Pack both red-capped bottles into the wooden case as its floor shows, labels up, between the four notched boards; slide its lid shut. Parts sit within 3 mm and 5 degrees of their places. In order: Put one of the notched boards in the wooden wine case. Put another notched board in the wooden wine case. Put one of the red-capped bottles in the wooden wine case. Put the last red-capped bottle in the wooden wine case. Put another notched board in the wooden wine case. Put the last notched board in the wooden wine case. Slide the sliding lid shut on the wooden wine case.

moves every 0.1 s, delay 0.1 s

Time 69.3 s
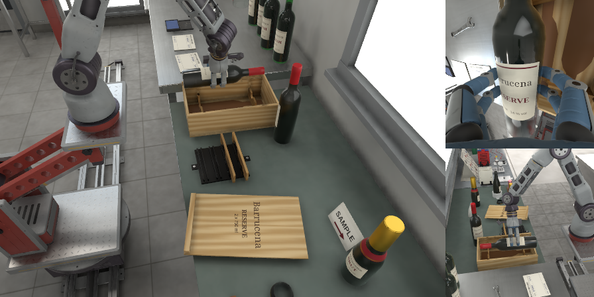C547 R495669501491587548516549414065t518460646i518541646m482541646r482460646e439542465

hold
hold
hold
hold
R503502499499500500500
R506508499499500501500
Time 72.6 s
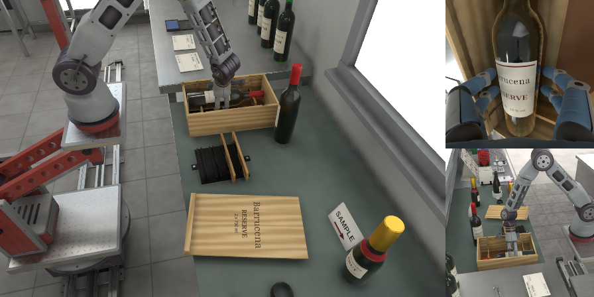C547 R498694500491588547515548414077t518454646i518547647m482547647r482454646e459557467

R502471487t501500501
R502468489
R502471492
R501477496
R501486498
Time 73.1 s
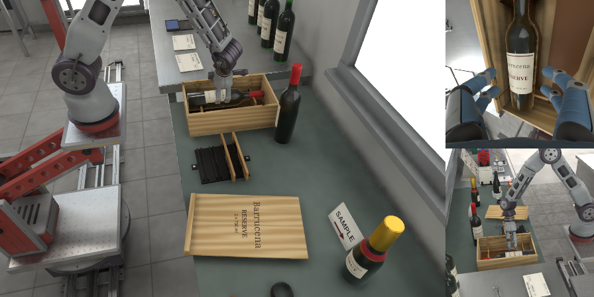C547 R499679494491588547515548413076t519454647i518546647m482547647r482454646e449549463

R500494500
hold
hold
hold
R503494498500499500500t500503500i500497500m500497500r500504500
R508485495500498499500t500506500i500493500m500493500r500507500
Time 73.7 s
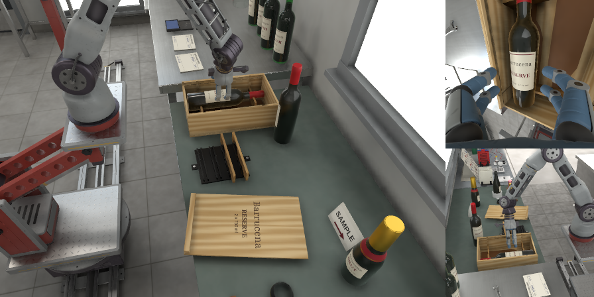C547 R499677494490588547515548414076t519454647i518546647m482546647r482454646e447547462

R516471491499496497500t500509500i500490500m500490500r500511500
R522460487497494496500t500511500i500489500m500488500r500512500
R527452484495493495500t500511500i500489500m500489500r500511500
R531448482494492495500t500510498i500486498m500486498r500514498
R534447480494491495500t500501500i500499500m500499500r500501500
